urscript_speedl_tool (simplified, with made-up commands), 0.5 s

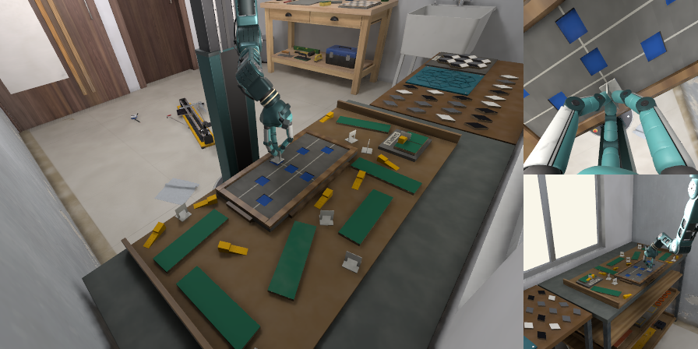R 17 492 712, 0 99 -14, -97 4 24, 1, tips 0 -8 152, 9 5 154, -6 4 153. Base. Camera 563, -4 64 77, 100 7 0

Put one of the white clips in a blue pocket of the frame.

speedl(in_tool([-0.006, 0.002, 0.008, -0.07, 0.13, 0.03]), a=5)
rq_move(255)
set_thumb([0.000, 0.000, 0.000])
set_index([0.000, 0.000, 0.000])
set_middle([0.000, 0.000, 0.000])
set_base([0.000, 0.000, 0.000])
